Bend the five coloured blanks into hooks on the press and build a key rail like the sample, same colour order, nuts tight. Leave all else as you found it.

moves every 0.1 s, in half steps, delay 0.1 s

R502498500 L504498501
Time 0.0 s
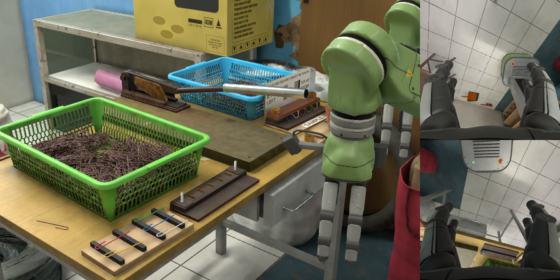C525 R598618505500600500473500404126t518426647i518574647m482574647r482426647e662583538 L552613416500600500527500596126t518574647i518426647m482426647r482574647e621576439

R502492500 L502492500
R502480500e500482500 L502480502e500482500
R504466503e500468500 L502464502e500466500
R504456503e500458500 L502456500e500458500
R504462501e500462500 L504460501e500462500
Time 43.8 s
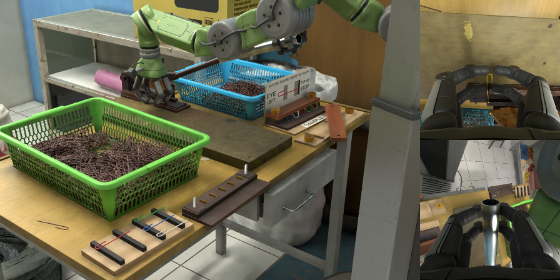C525 R550589580485577438435445448000t518494646i518503644m482504644r482496645e625578599 L458644627502600503419500559005t518513629i518492628m482489630r482511630e517582576

L501434414498408499500
L506442413498402499500
L512458407498402499500
L515472399498402499500
L518486394499402497500
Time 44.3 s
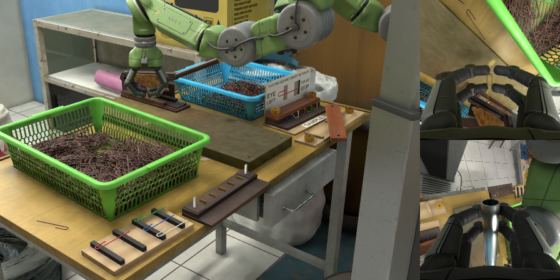C525 R550589580485577438435445448000t518494646i518503644m482504644r482496645e625578599 L458630604499600504401499486005t518513629i518492628m482489630r482511630e523582563

L518492394499402497500e538502453
L519494392498402499500e540504457
L520496390498402499500
L520496390498402499500
L519496392498402499500
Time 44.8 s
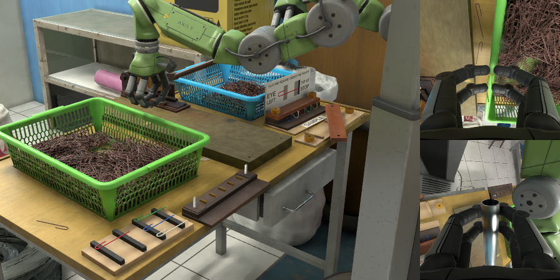C525 R550589580485577438435445448000t518494646i518503644m482504644r482496645e625577599 L462627577497600502447500415005t518513629i518492628m482489630r482511630e535582550

L520496393498402499500
L522496394499402497500
L530496397499404497500
L541496401498404499500
L553498408498404499500
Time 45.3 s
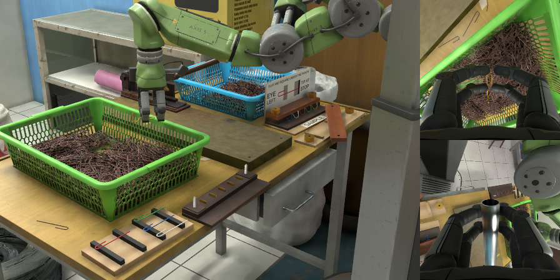C525 R550589580485577438435445448000t518494646i518503644m482504644r482496645e625577599 L467626549498600500531501405005t518513629i518492628m482489630r482511630e544579543

L563500415498402499500e555496494
L574502428498402499500e563506501
L584506446498404499500
L595508466498404499500
L602512482498404499500
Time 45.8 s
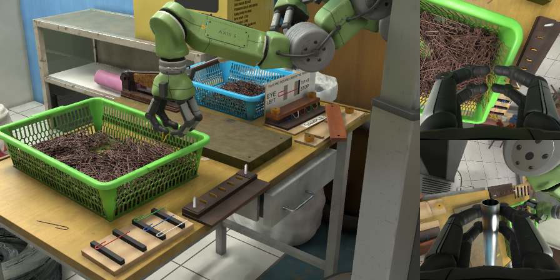C525 R550589580485577438435445448000t518494646i518503644m482504644r482496645e625578599 L484627529499600498593500463005t518513629i518492628m482489630r482511630e560578542

L608514491500404500500
L610514492500404500500
L610514492501404498500
L603518492501408498500
L580538495501428498500
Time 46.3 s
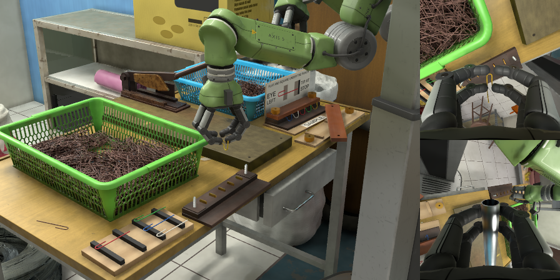C525 R550589580485577438435445448000t518494646i518503644m482504644r482496645e625578599 L511630526500600498589501546005t518513629i518492628m482489630r482511630e584580550

L554558495499454497500
L525560497499478497500
L508546498
L501524498
L501508498
